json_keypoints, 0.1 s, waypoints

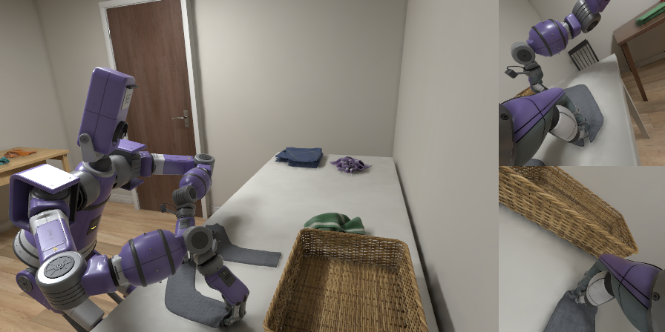R 635 -235 796, -11 3 -99, 95 -27 -12, 0, tips 13 40 125, 21 50 125, 4 51 126, -13 47 122. L 405 -37 797, 6 -16 -98, -37 91 -17, 0, tips 15 -41 124, 21 -49 125, 5 -50 127, -12 -47 122. Base. Camera 849 -836 1393, -23 93 -30, 97 23 -5
{"right": {"points": [648.8, -238.4, 915.1, 625.7, -232.1, 797.1, 644.8, -237.6, 794.7], "thumb": [13.4, 40.3, 125.2], "index": [21.2, 49.9, 125.4], "middle": [4.1, 50.6, 126.5], "ring": [-12.7, 46.7, 122.0]}, "left": {"points": [397.9, -17.4, 915.0, 401.7, -27.7, 795.1, 409.0, -46.0, 798.5], "thumb": [15.0, -41.5, 124.4], "index": [21.3, -49.3, 125.3], "middle": [4.8, -49.6, 126.6], "ring": [-12.5, -47.3, 121.7]}, "base": [0.0, 0.0, 0.000]}

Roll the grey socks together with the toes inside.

{"right": {"points": [649.5, -238.3, 931.1, 626.3, -232.0, 813.1, 645.4, -237.5, 810.7], "thumb": [20.8, 83.5, 100.8], "index": [18.8, 27.8, 113.9], "middle": [4.9, 36.4, 118.3], "ring": [-12.7, 46.6, 122.0]}, "left": {"points": [397.5, -18.6, 930.4, 401.6, -27.5, 810.4, 408.9, -45.8, 813.7], "thumb": [20.6, -81.2, 100.6], "index": [18.3, -25.7, 112.4], "middle": [5.0, -34.2, 117.9]}, "base": [0.4, 1.0, 0.001]}
